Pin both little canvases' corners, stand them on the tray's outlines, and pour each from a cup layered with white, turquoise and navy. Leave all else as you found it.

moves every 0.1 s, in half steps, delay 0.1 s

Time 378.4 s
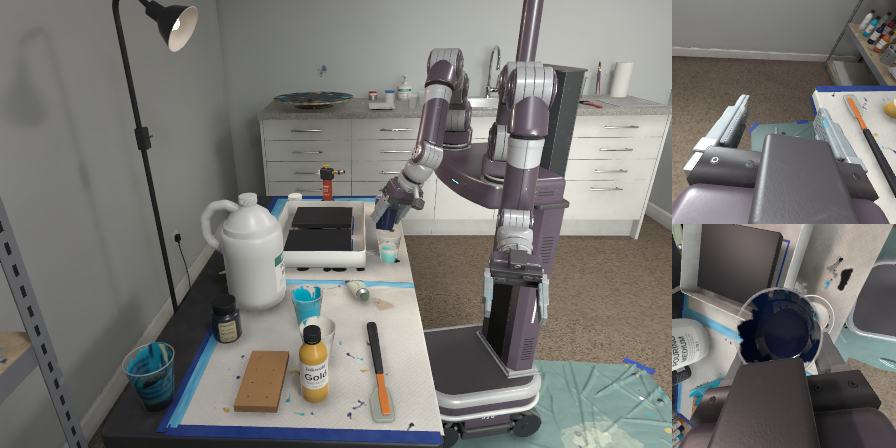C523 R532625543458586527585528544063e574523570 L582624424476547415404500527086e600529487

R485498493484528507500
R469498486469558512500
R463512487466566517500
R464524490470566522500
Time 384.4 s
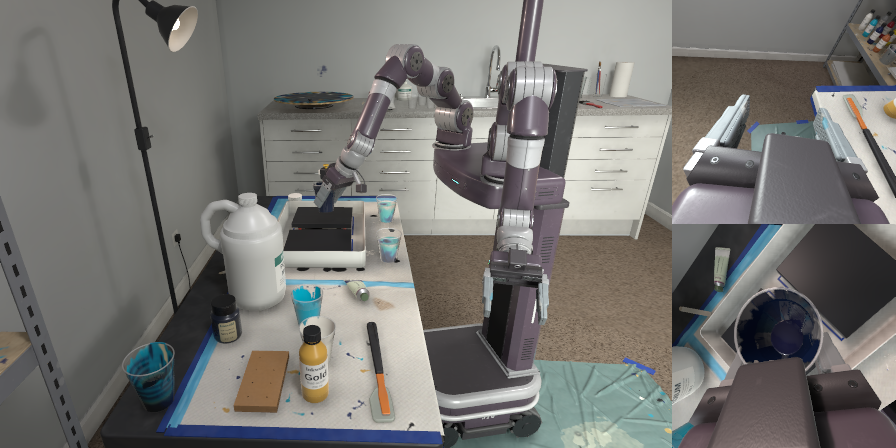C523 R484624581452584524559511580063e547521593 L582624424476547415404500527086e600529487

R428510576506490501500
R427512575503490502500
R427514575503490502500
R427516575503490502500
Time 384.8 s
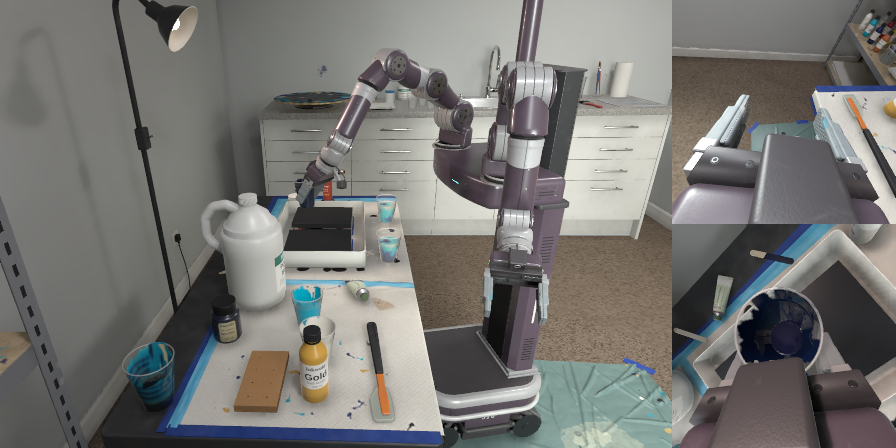C523 R469627598450584523552507585063e538525603 L582624424476547415404500527086e600529487

R427518575503490502500
R428518573505488503500
R428520573505488503500
R428520573503490502500
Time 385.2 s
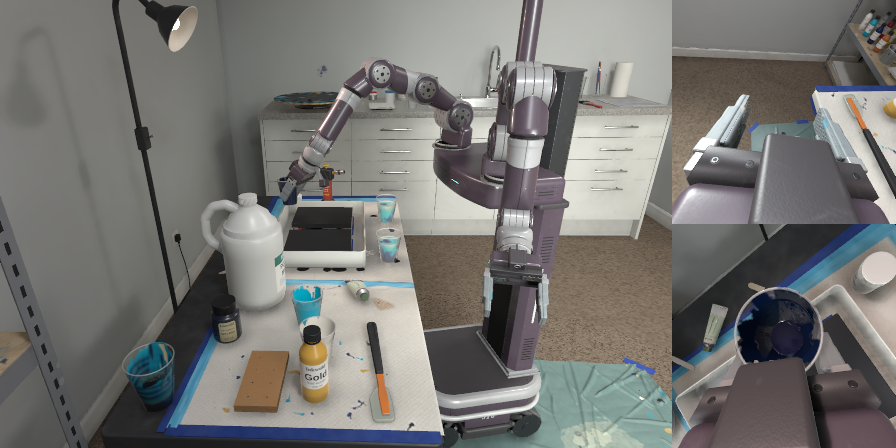C523 R455630612448583522545505589063e531530610 L582624424476547415404500527086e600529487

R425520574503490502500
R425520574505490503500
R426520572505490503500
R431520568503490502500
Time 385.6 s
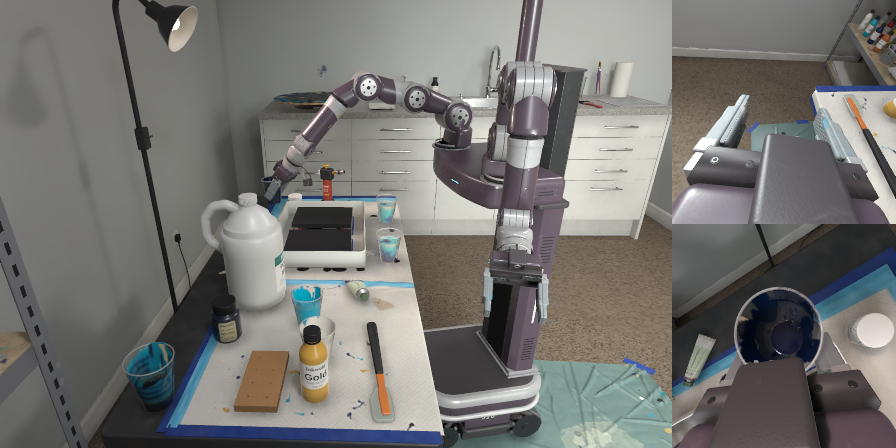C523 R437636630446582520537502593063e521545623 L582624424476547415404500527086e600529487

R458512542
R486504515501498503500
hold
hold
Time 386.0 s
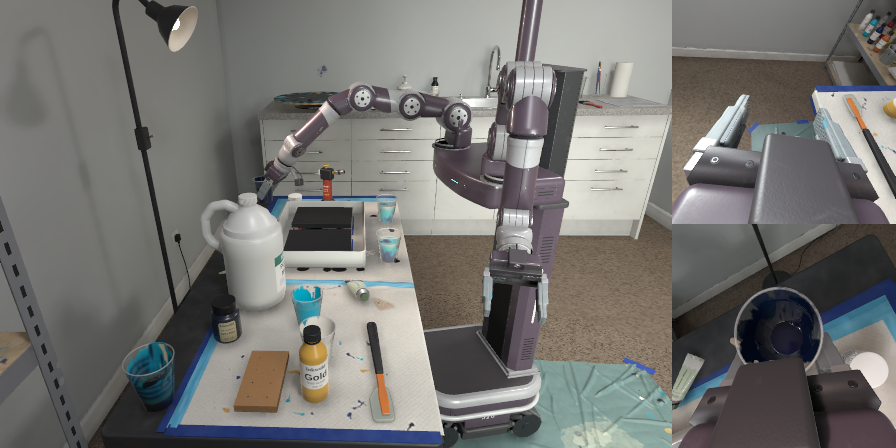C523 R431637635445581519534501594063e520550627 L582624424476547415404500527086e600529487

hold
R478524522500496500500
R460548539502494501500
R472564530
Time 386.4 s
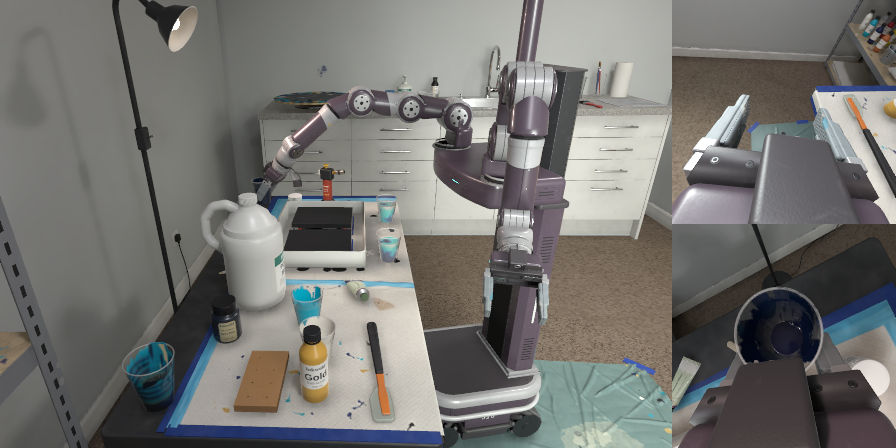C523 R427642639445581518532500595063e518559630 L582624424476547415404500527086e600529487

R490566513
R498550503
R502532501
R503518502
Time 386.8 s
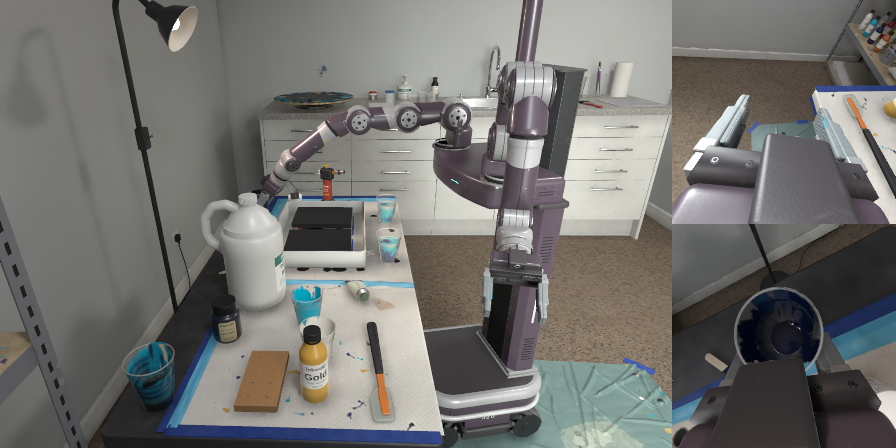C523 R426653641444581518532500595063e518570630 L582624424476547415404500527086e600529487

hold
hold
hold
hold
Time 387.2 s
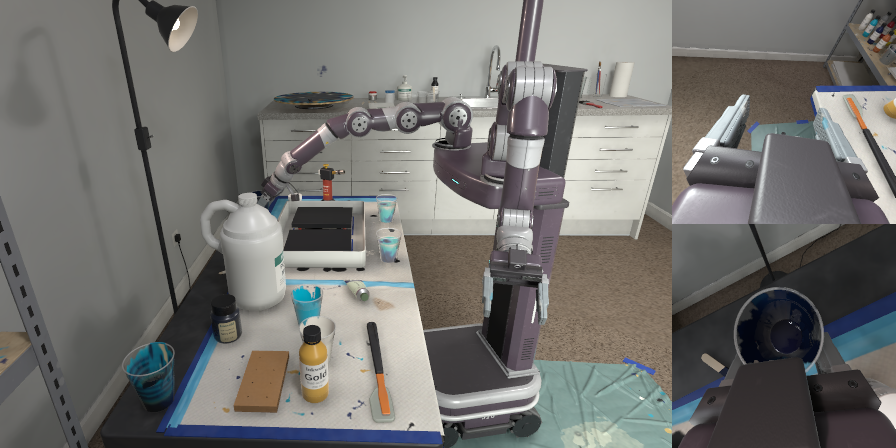C523 R426654641444581518532500595063e518571630 L582624424476547415404500527086e600529487

hold
hold
hold
hold
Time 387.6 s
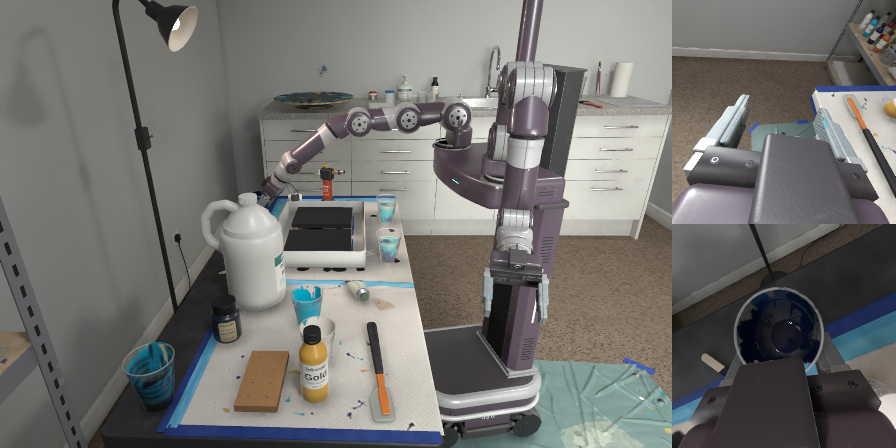C523 R426654641444581518532500595063e518572630 L582624424476547415404500527086e600529487

R502504501500500500523
hold
hold
hold
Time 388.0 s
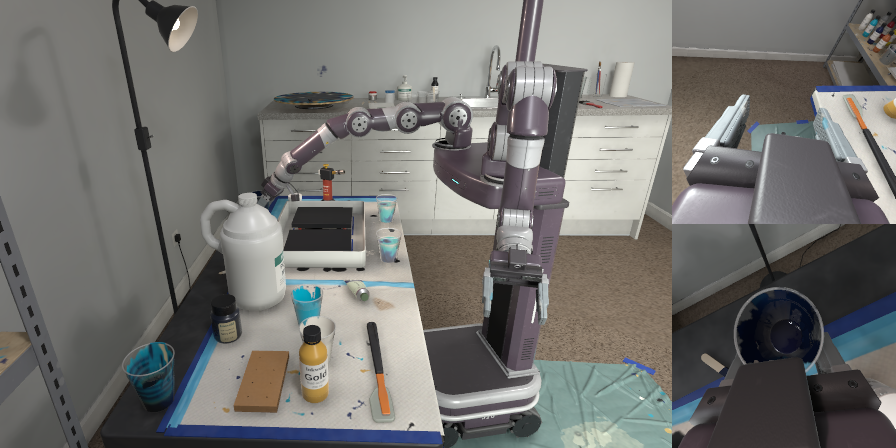C523 R426654641444581519532500595063e518571630 L582624424476547415404500527086e600529487

hold
hold
hold
hold
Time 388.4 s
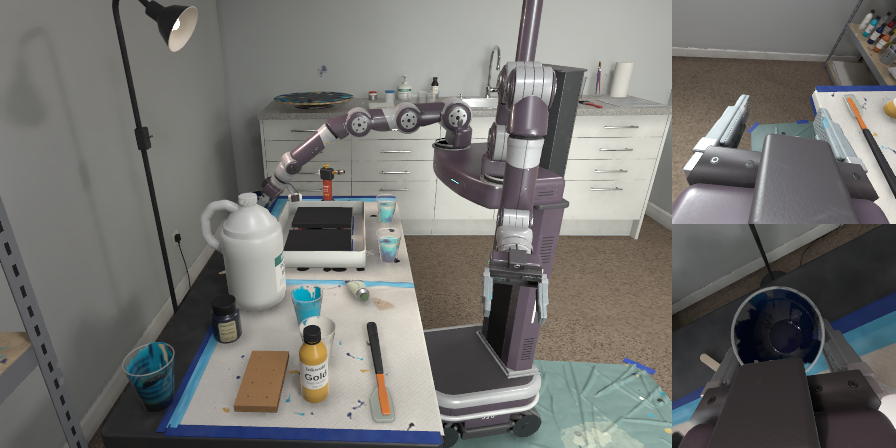C523 R426654641444581519532500595086e518572630 L582624424476547415404500527086e600529487

R503494499 L499502506500502500500
R511480497 L489502519503508499500
R520462494 L475504538504518498500
R528440491 L458504566507532497500
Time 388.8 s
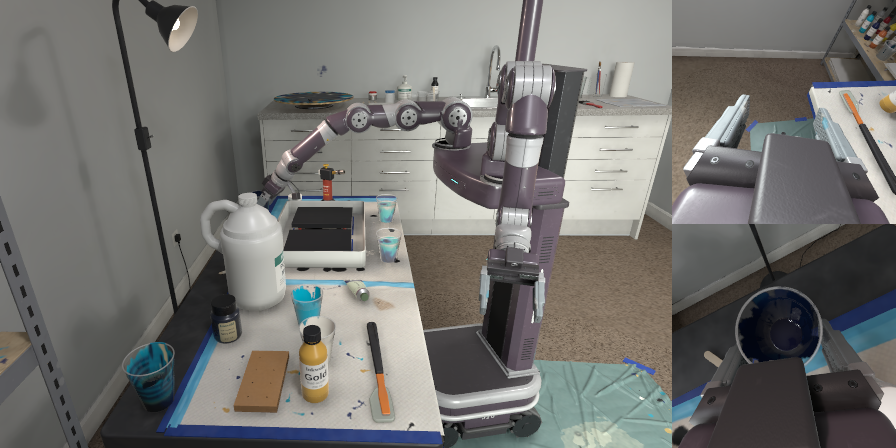C523 R428649640444581518532500595086e518564630 L579624428471549418406501534086e599528488

R534424490501498498500 L447506585509540496500
R540414492503494499500 L441506593510544495500
R548420494503490502500 L444506590510544495500
R554448495505484503500 L452506576508538495500
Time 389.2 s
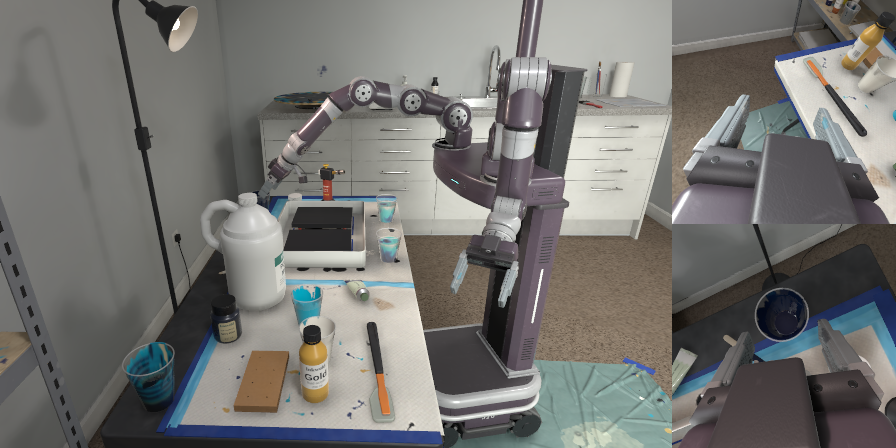C523 R434633638443580518528499596086e521546629 L568625445452555432418501558086e599525491

R560472497508478502500 L461504565505532496500
R563484496508474502500 L464504560505530496500
R563488496507474504500 L468504560506528494500
R562492498506476506500 L472504558506528494500
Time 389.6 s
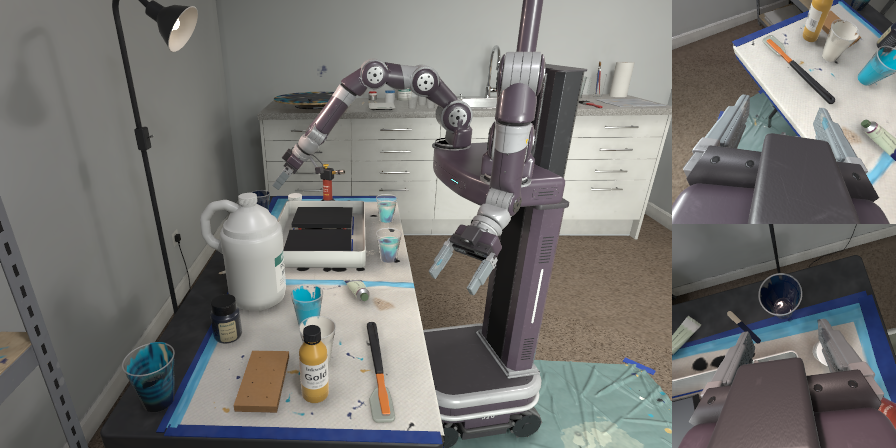C523 R447627637438577511512495599086e530533631 L559625459440560447434501575086e597522494

R561496499506476506500 L473504556505526496500
R552496499505478503500 L476504551502524497500
R540498499503482502500 L485504540502518497500
R532500498503486502500 L489504533502514497500
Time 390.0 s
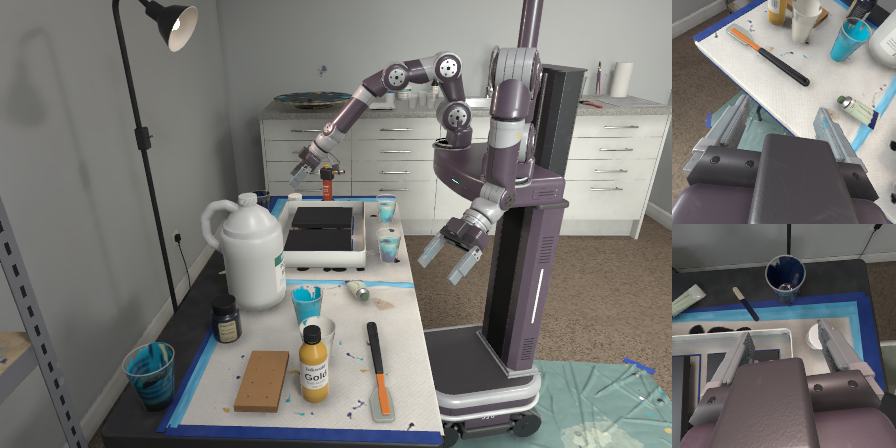C523 R459625637434575503495491599086e548535633 L554626471434564460449501586086e594520497

R529498499502488504500 L489502531502514497500
R531498500502488504500 L490502529502514497500
R531498500503488502500e537506504 L490502529501514498500
R530498497503488502500e521488503 L491504530501514498500
